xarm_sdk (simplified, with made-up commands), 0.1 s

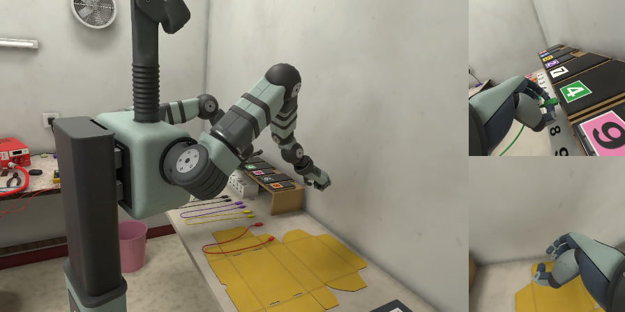R 593 -200 202, 41 28 -87, 57 -82 0, 14, tips 14 21 90, 14 58 92, 5 36 62, -9 34 55. L 638 220 109, 51 7 -86, -12 -98 -16, 2, tips 14 -28 91, 15 -48 92, 6 -38 52, -9 -36 47. Base. Camera -311 -718 647, 65 68 -33, 74 -67 8
right.set_servo_cartesian([593.1, -200.0, 201.8, 179.9, -29.7, 34.6])
right.set_gripper_position(147)
right.move_thumb(13.8, 20.9, 90.4)
right.move_index(14.0, 58.4, 91.6)
right.move_middle(5.5, 36.5, 62.0)
right.move_ring(-8.6, 33.9, 55.4)
left.set_servo_cartesian([638.1, 220.0, 109.0, -169.7, -29.1, -12.3])
left.set_gripper_position(25)
left.move_thumb(13.6, -28.0, 90.7)
left.move_index(15.3, -47.9, 92.2)
left.move_middle(5.7, -37.9, 52.3)
left.move_ring(-9.1, -35.9, 47.1)
base.move(0.0, 0.0, 0.0)

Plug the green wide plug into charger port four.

right.set_servo_cartesian([593.9, -200.5, 201.1, 179.9, -29.6, 34.6])
right.set_gripper_position(149)
right.move_thumb(13.9, 20.7, 90.4)
right.move_index(13.6, 58.4, 91.5)
right.move_middle(5.5, 36.5, 62.1)
right.move_ring(-8.6, 33.9, 55.5)
left.set_servo_cartesian([644.1, 219.0, 107.8, -168.6, -32.6, -13.8])
left.set_gripper_position(0)
left.move_thumb(19.2, -53.7, 72.5)
left.move_index(21.5, -24.7, 71.1)
left.move_middle(5.7, -37.9, 52.2)
left.move_ring(-9.1, -36.0, 47.0)
base.move(0.3, 0.2, 0.0)
